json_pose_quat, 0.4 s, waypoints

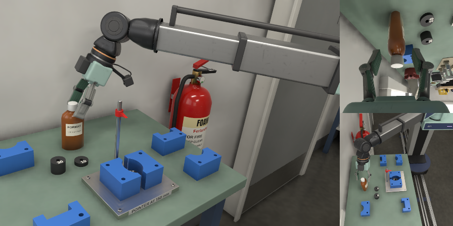R 680 -659 116, 42 -11 -90, 24 97 0, 60. Camera 1034 25 472, -65 -64 -42, -74 67 13
{"arm": {"position": [0.680, -0.659, 0.116], "rotation": [0.220, 0.120, 0.968, -0.027], "gripper": 0.060}}

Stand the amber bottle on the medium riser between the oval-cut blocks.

{"arm": {"position": [0.688, -0.661, 0.086]}}
